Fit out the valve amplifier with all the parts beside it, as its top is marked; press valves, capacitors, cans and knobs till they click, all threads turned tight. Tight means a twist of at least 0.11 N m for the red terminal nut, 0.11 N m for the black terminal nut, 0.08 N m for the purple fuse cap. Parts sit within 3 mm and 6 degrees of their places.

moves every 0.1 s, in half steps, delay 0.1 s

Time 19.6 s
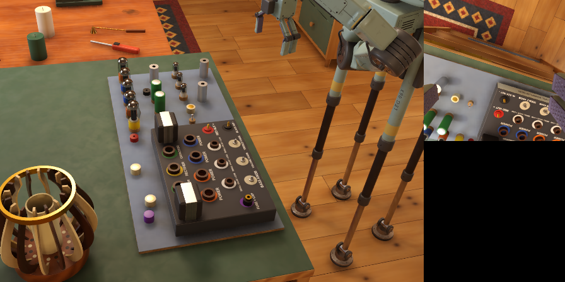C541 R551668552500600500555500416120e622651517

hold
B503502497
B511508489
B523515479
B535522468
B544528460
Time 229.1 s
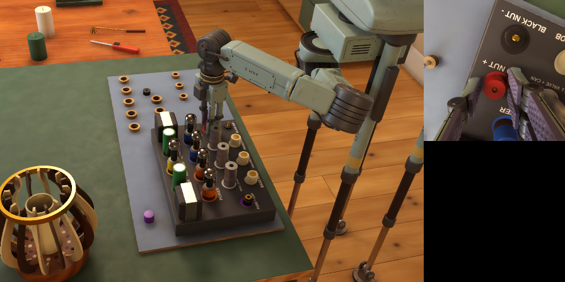C541 R510717521500600500574499433032e587663476

R500500500500390502500e502504500
R500498500500388502500e502506498
R500500500500388500500e502498500
R500500500500390500500e500498500
R500500500500390500500e502496502
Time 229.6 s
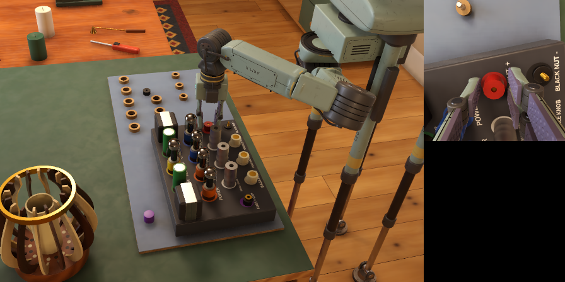C541 R510717521500600500599500515032e588664476

R500500500500390500500e500504498
R500500500500390500500e498500500
R500500500500390500500e498504498
R500500500500390500500e502496502
R500500500500388500500e502500500
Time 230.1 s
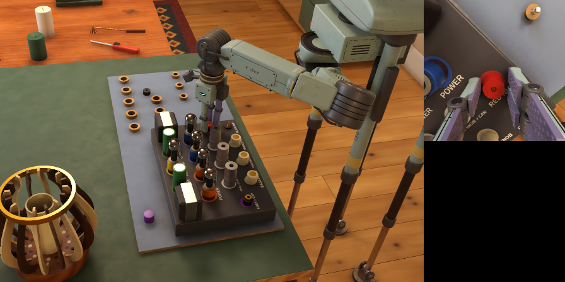C541 R510717521500600500534500594032e588664476

R500500500500390500500e500504498
R500500500500390500500e502500500
R500500500500390500500e500504498
R500500500500388500500e502494502
R500500500500388500500e500500500
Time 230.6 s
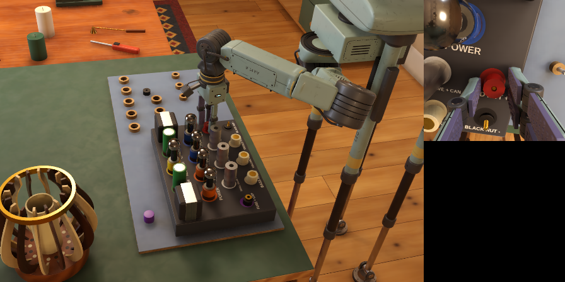C541 R510717521500600500449500586032e588664476

R500500500500390500500e500498502
R500500500500390500500e500504498
R500500500500392500479e500498500
R500500500500412500500e503492504
R500500500500436500500
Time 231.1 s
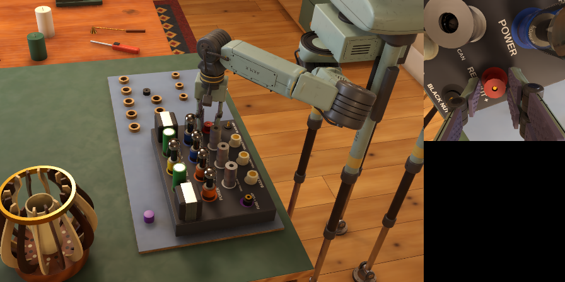C541 R510717522500600500400500497031e588663477

R500500500500464500500
R502500500500492500500
R502500500500532500500
R500500500500566500500
R500500500500594500500e481548483
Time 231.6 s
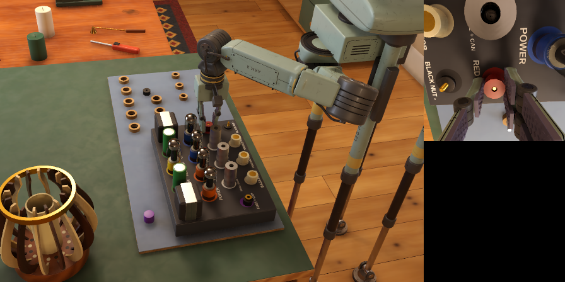C541 R510718521500600500401500490023e588664476

R500500500500606500500
R500500500500610500500
R500500500500612500500e489524494
R500498500500616500500e493516495
R500498500500614500500e500498500
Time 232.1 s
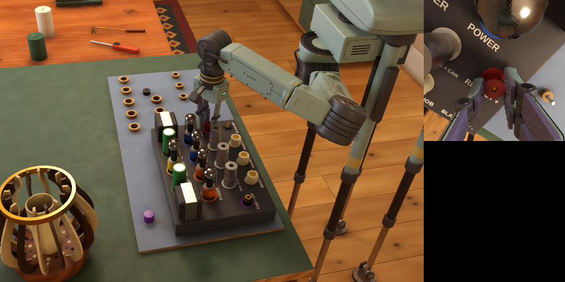C541 R510718521500600500433500574022e585673473

R500498500500614500500e500498500
R500498500500612500500e502492502
R500498500500614500500e498502500
R500498502500614500500e500498500
R500498502500612500500e498506498
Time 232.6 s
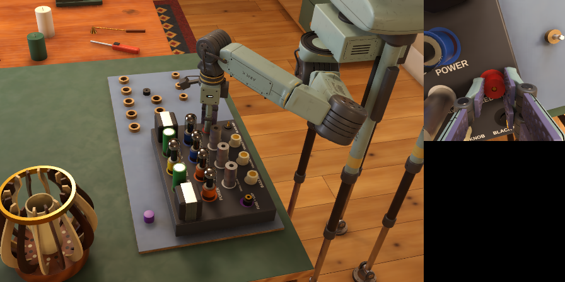C541 R510718521500600500518500598022e585673473

R500498502500614500500e500498500
R500498502500614500500e502492502
R500498502500614500500e502496500
R500498502500612500500e502498500
R500498502500614500500e500506498
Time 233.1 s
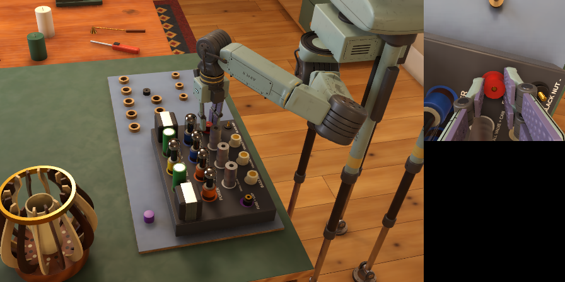C541 R510718521500600500592500539022e585673473

R500498502500612500500e500500500
R500498502500612500500e500500500
R500498502500614500500e504492501
R500498502502614500500e500506498
R500498502502614500500e504498499
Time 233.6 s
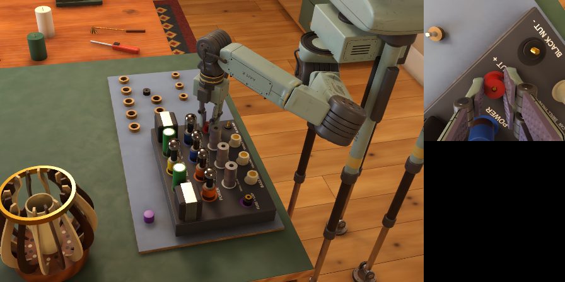C541 R510718521500600500583500444022e584673473

R500498502500616500500e498506498
R502498502500616500500e502496502
R502498502500608500500e498508498
R502498502500590500500
R502498502500568500500
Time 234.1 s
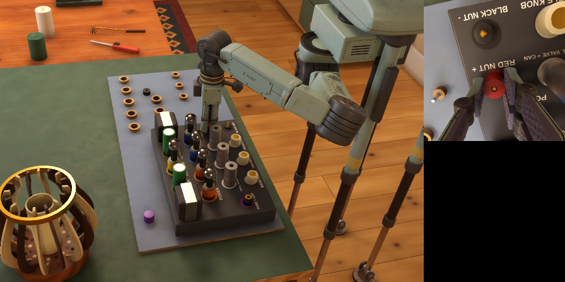C541 R510718521500600500498500400022e584673473

R502498502500536500500
hold
hold
hold
R502498502502500500510
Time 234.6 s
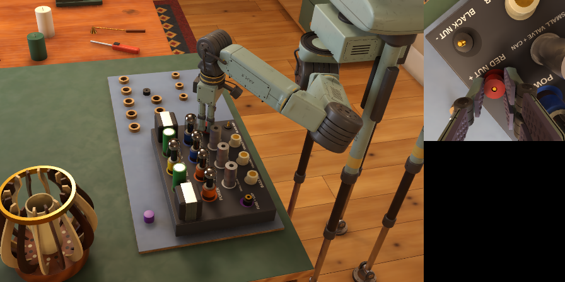C541 R510718521499600499466499406022e583677472

R502500502502498500500
R502500502500488498500
R500502500500474498500
R498502498500450500500e511472506
R500500498500428502500
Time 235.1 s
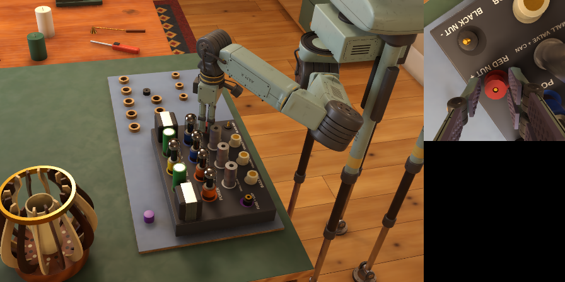C541 R510718522500600500477500403032e583676473

R502498500500406500500
R500500502502396500500
R500500500500390500500
R500500500500390500500e512466512
R500500500500390500500e507480507
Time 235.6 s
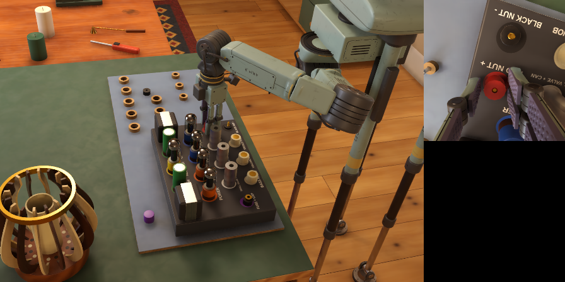C541 R510718522500600500567500426032e588664476

R500500500500390502500e502502500
R500498500500388500500e502502498
R500500500500388500500e500504498
R500500500500388500500e502494502
R500500500500390500500e502500500
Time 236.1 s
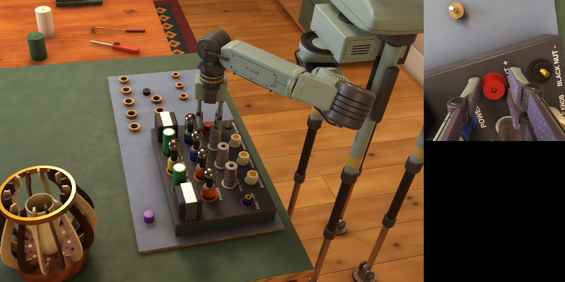C541 R510718522500600500599500515032e588664476

R500498500500390500500e500504498
R500500500500388500500e500502500
R500500500500388500500e497508496
R500500500500388500500e502494502
R498500500500390500500e500498500
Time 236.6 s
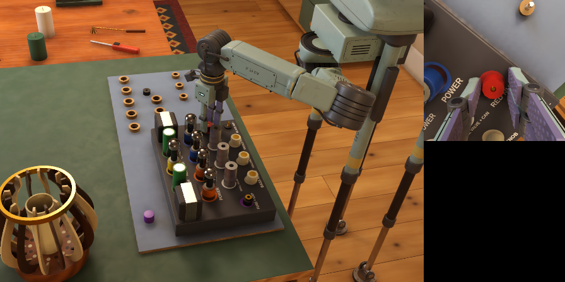C541 R510718522500600500551500586032e588664476

R500500500500390500500e502498502
R500500500500390500500e500506498
R500500500500388500500e500504498
R500500500500388500500e500500500
R500500500500390500500e500498500
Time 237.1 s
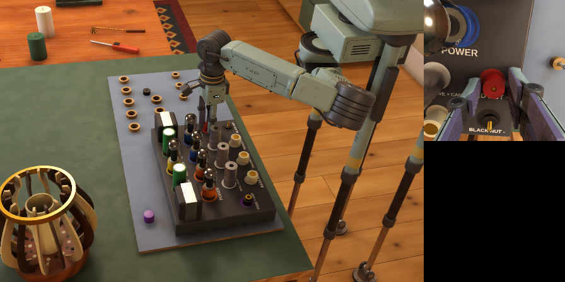C541 R510718522500600500457500590032e588664476

R500500500500390500500e502494502
R500500500500390500500e498504498
R500500500500390500500e502496502
R500500500500394500479e498502500
R500500500500410500500e500498502
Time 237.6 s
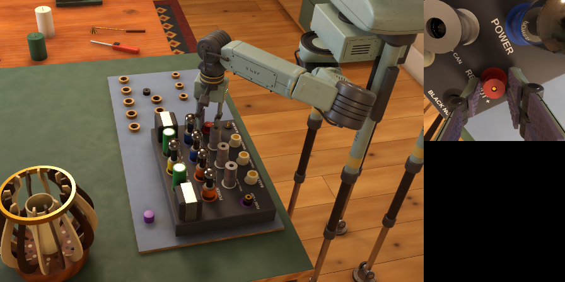C541 R510718521500600500400500505032e588663476

R500500500500436500500
R500500500500464500500
R500500500500492500500
R500500500500530500500
R500500500500564500500
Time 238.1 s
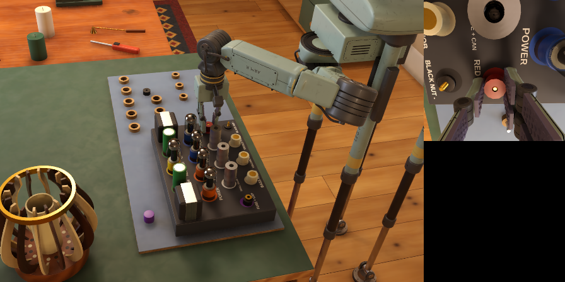C541 R510718522500600500402500483022e588663477

R500500500500590500500e483548483
R500500500500602500500
R500500500500606500500
R498500500500608500500e491518495
R498500500500608500500
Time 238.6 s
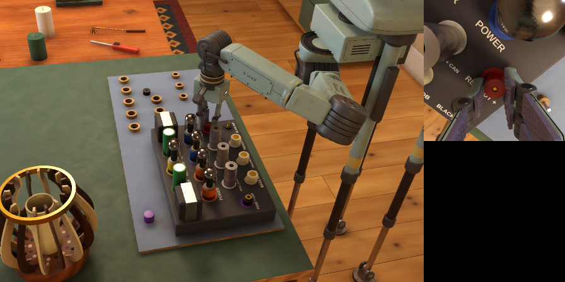C541 R510718521500600500418500557022e585673473

R498500500500606500500e498494502
R498500500500610500500e498500500
R498500502500610500500e502490502
R498500502500610500500e498504498
R498500502500610500500e500492502
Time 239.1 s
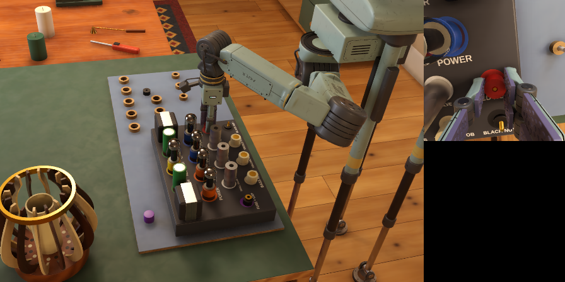C541 R510718521500600500499500600022e584674473

R498500502500608500500e498504498
R500500502500610500500e502494502
R500500502500608500500e500506498
R501498504500610500500e502494502
R501498504500608500500e498504498
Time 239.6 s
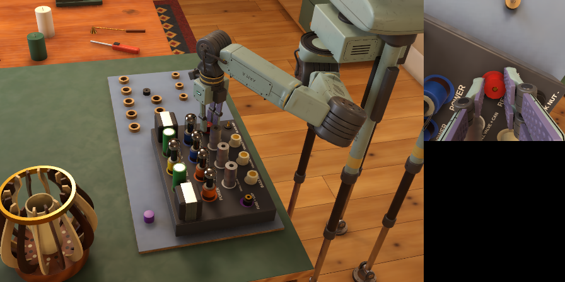C541 R510718521500600500581500558022e584674473

R501498504500610500500e502492502
R501498504500610500500e500504498
R503498504500610500500e504494501
R502498502502610500500e500504500
R502498502502610500500e504494501
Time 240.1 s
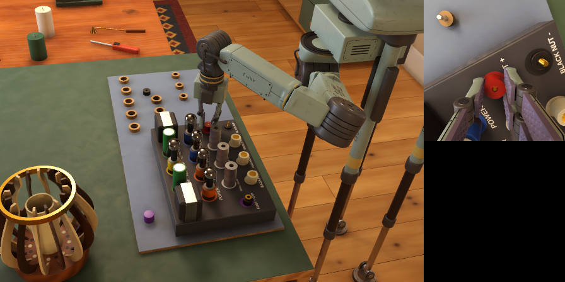C541 R510718521500600500591500458022e584674473

R502498502500610500500e498502500
R502498502500606500500e503488504
R502498502500588500500
R502498500500568500500e494504501
R500500500500538498500
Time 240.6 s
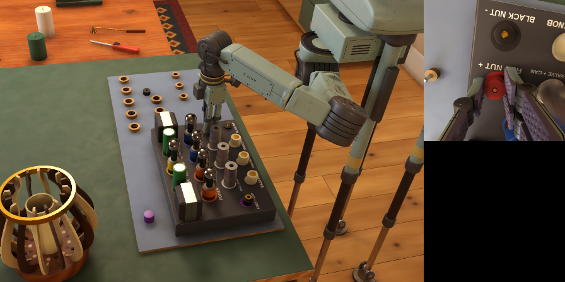C541 R510718522500600500536500407022e585673473

R500500500500516500500
hold
hold
R498500500500502500511
hold
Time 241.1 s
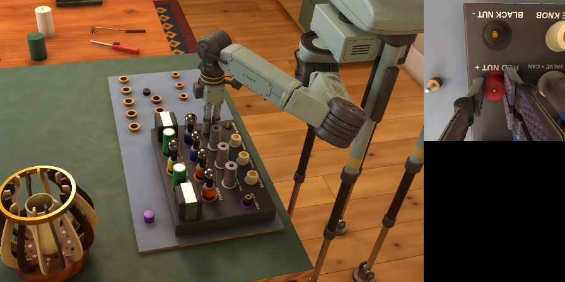C541 R510718521500600500526500404022e584674473

hold
hold
hold
hold
R500486500
R498468502500498500507
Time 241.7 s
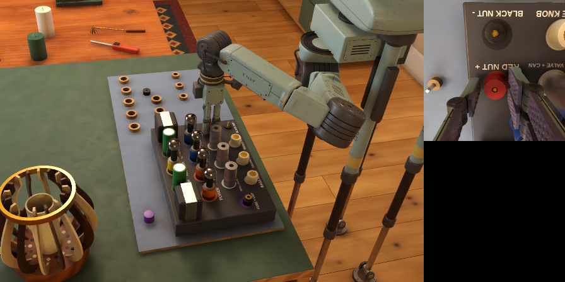C541 R510718521500600500526500403033e584674473

R488450514500492500500
R474444529500482500500
R454458552500466500500
R435476574500448500500
R428496581500432500500e407456538
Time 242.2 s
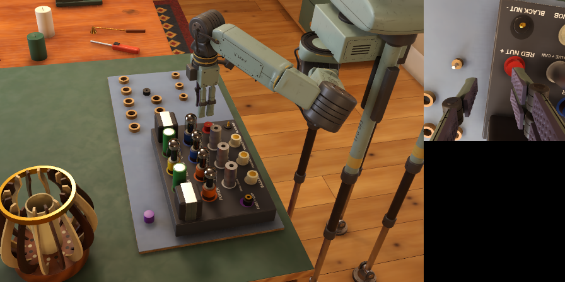C541 R501707531500600500547500412040e572663478

R432506576500418500500e407474538
R439510569500410502500e412498531
R444510562500408502500e418508530
R447510560500408502500e426508531
R451508557500410502500e430512532
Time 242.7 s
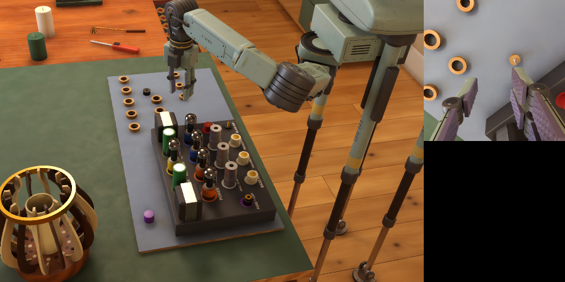C541 R486708549501600500595499469040e550660487

R451508557500410502500e435504537
R447512560500408502500e432510540
R442514564500408500500e431502550
R437518571500410500500e424510557
R434524576500424502500e423520562
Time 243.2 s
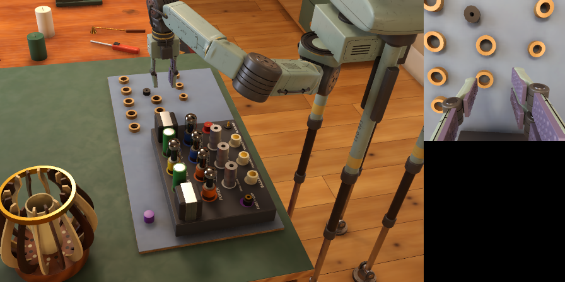C541 R473711563501600500591499540040e536662496

R437532573500442502500
R447540560500460502500
R462542541500476502500
R481538521500488502500
R493532507500494502500
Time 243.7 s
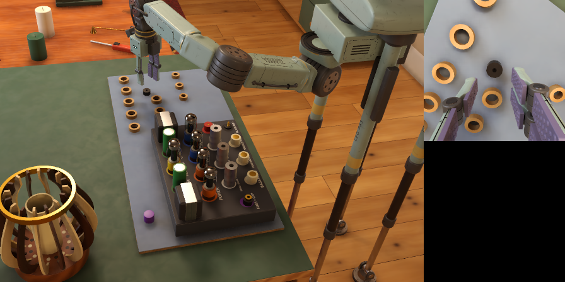C541 R460721579501600500568500574040e519666511

R500518500
hold
hold
hold
R500510498
R500522498
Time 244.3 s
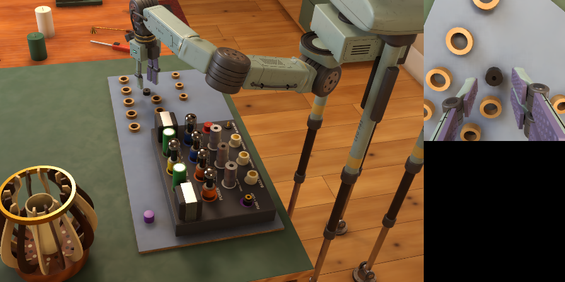C541 R460723579500600500567500574040e519667511

R500530498
R500530500
R500524500
R500516500500500500460
R500510500
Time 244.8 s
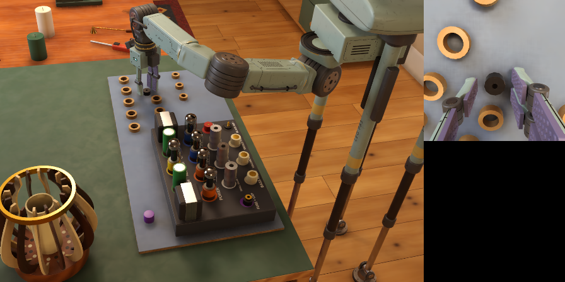C541 R460730579500600500567500574040e518670510

R500506500
hold
hold
hold
hold
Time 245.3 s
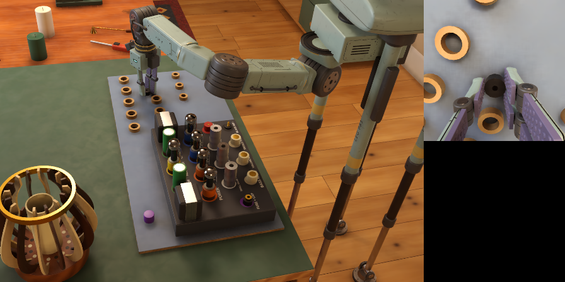C541 R460731579500600500567500574023e518671510

hold
R500486500500498500500
R504472497500496500500
R518458485500490500500
R534452472500482500500
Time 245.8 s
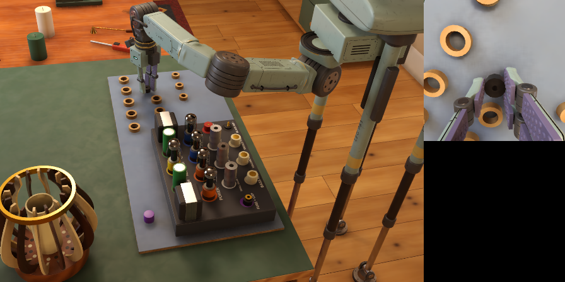C541 R461726577500600500565500576022e520668509

R554450457500468500500e549474455
R570454444500454498500e559492439
R577462436502436498500e568494436
R575470439502424498500e576480445
R570476444500416498500e569490450
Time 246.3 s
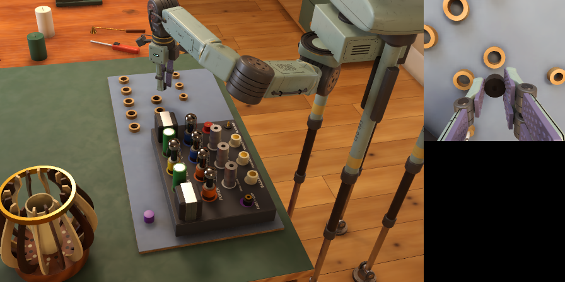C541 R476716565499600501531500595022e532665498

R562480449500414498500e564496457
R557484452500414498500e565486467
R555484454500414498500e564490469
R556484456500414498500e562498469
R555488454502412498500e570492472
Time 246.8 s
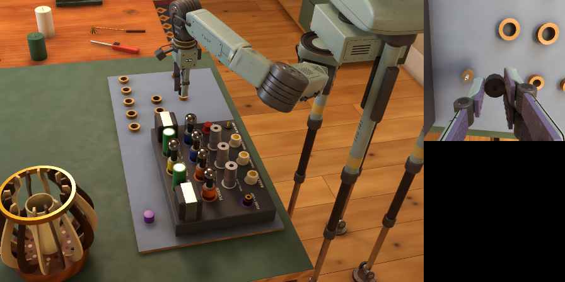C541 R491711553499600500457500590022e550661487

R557488452500412498500e570500472
R562486449500412498500e579502473
R569484442500416498500e597496476
R577484436500422498500e617484484
R580486436500434500500e622490490
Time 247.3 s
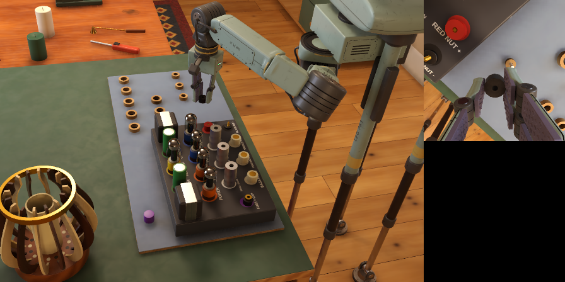C541 R507707539500600500407500537022e570661480

R577492438500450500500
R562500447500468498500
R550510457500478498500
R529516477500488498500
R512522490
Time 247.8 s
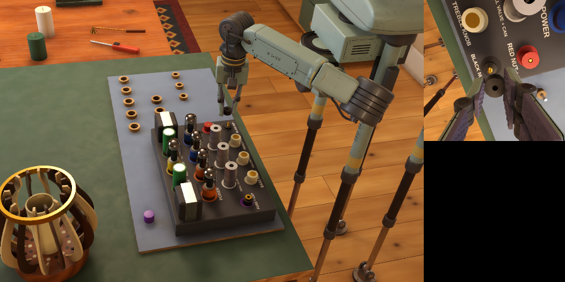C541 R524708525500600500400500501022e599662478

R502516498
hold
hold
hold
R500506502
R500512502
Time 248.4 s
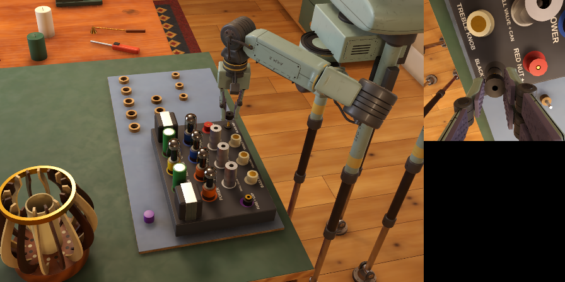C541 R524710525500600500400500501022e600663477

R500514502
R500514500
R500510500
R500508498
R500506500
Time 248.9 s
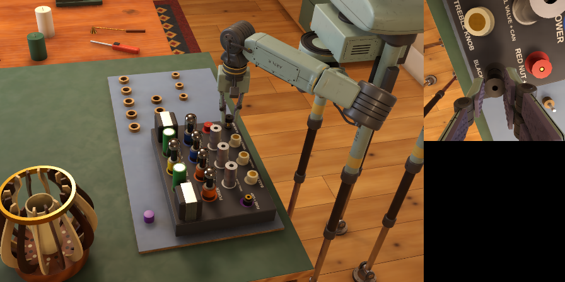C541 R524713525500600500400500501022e600664477

R500508500
R500508500
R500508500
R500508500
R500510500
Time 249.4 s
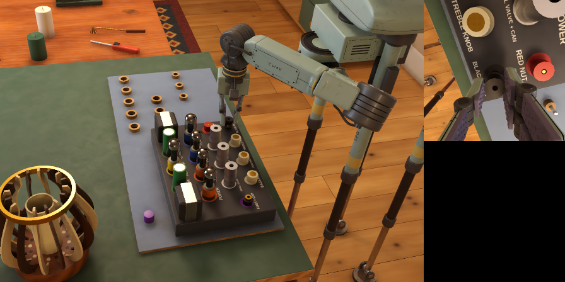C541 R524715525500600500400500501022e600665477

R500510500
R500508500
hold
R500504500
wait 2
R500504500500534500500
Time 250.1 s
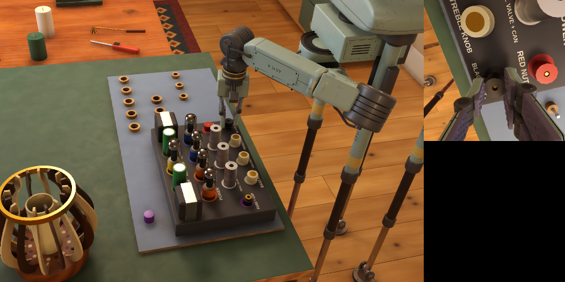C541 R524716525500600500400500501022e600665477

R500504500500570500500e481546483
R500504500500598500500
R500504500500608500500e488530490
R500504502500616500500e500500500
R500504502500616500500e502504498
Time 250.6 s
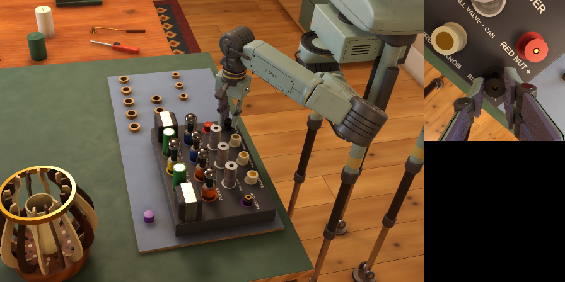C541 R524716525500600500418500557022e596673474

R500504502502620500500e500506498
R500504502502618500500e504498501
R500504502500618500500e500502500
R500504502500618500500e498506498
R500504502502618500500e502498502
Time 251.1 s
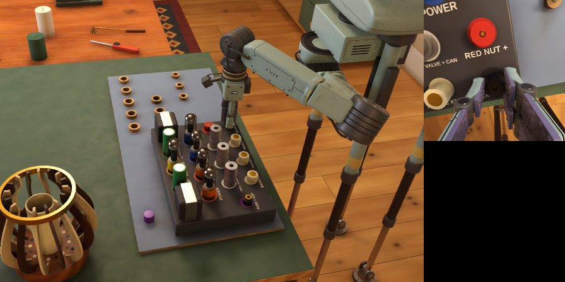C541 R524716525500600499516501599022e596673474

R501504504502618500500e500502500
R501504504500618500500e498506498
R501504504500618500500e500500500
R503504504500620500500e500502500
R503504504500616498500e502502498
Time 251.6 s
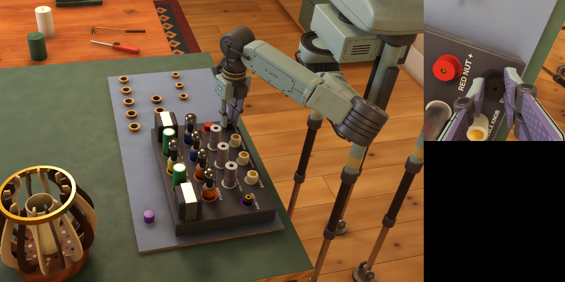C541 R524716525499600500589501546022e597673474

R502504502500620498500e502494502
R502504502500618498500e498500500
R502504502500618498500e497508496
R502504502500616498500e502498500
R502504502500618498500e500498500
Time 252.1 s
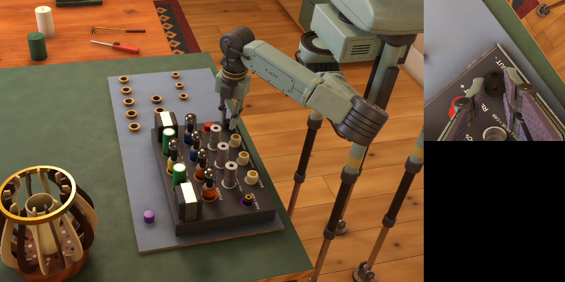C541 R524716525499600500580500440022e597673474

R502504502500616498500e500502498
R502502502500618498500e504496499
R502502502500616498500e495508497
R502502500500594498500
R502502500500570500500
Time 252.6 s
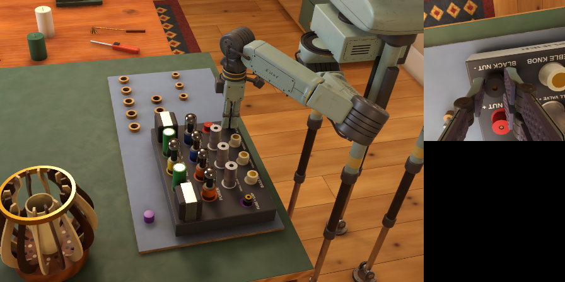C541 R524717525500600500493500400022e595675473

R502502500500540500500
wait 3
R502500500
R502496500
hold
hold
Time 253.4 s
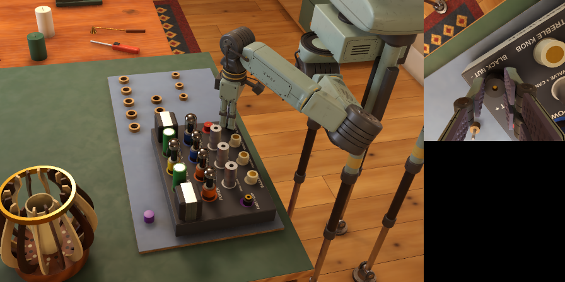C541 R524717525500600500469500405022e594678472

R502498500500500498510
R502500500500498498500
R502500500500490500500
R500502500500476500500e511482504
R500500500500450500500
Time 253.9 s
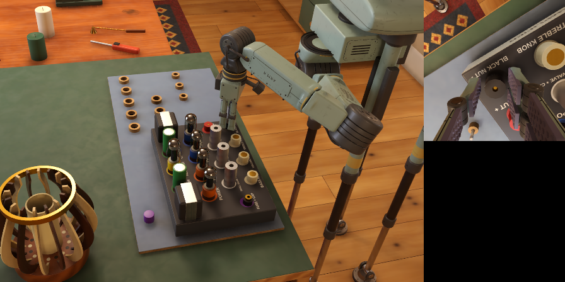C541 R524717525500600500477500403032e595677473

R500500500500428500500
R500500500500408500500e523446518
R500500500500396500500
R500500500500388500500
R500500500500390500500e513470514
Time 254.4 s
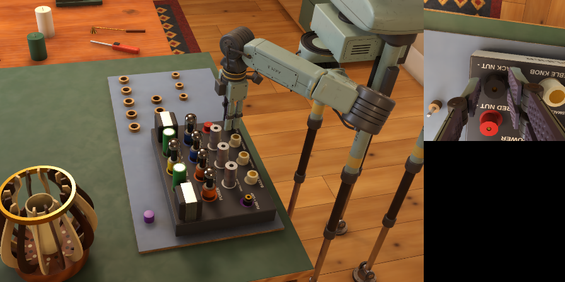C541 R525717525500600500555500416032e601663477

R500500500500390500500e500500500
R500500500500390500500e495512495
R500500500500388500500e502500500
R500500500500390500500e502500500
R500500500500390500500e498504498
